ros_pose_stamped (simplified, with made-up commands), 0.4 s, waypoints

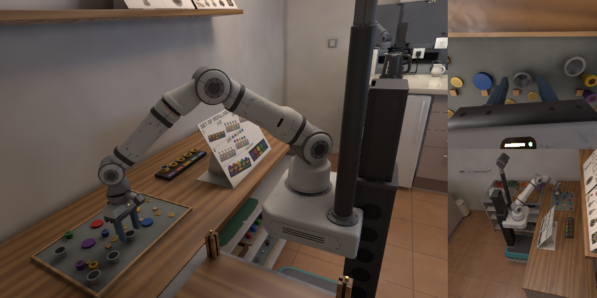R 516 439 44, 0 -1 -100, -7 100 0, 52. Base. Camera -135 900 625, 47 -79 -40, -87 -48 -8
pose: {position: {x: 0.5157, y: 0.4391, z: 0.0438}, orientation: {x: 0.033, y: -0.999, z: 0.002, w: 0.002}}
gripper: {position: 0.0520}
base: {forward: 0.0000, left: 0.0000, turn_left: 0.000}

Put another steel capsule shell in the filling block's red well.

pose: {position: {x: 0.5160, y: 0.4391, z: 0.0389}, orientation: {x: 0.033, y: -0.999, z: 0.002, w: 0.002}}
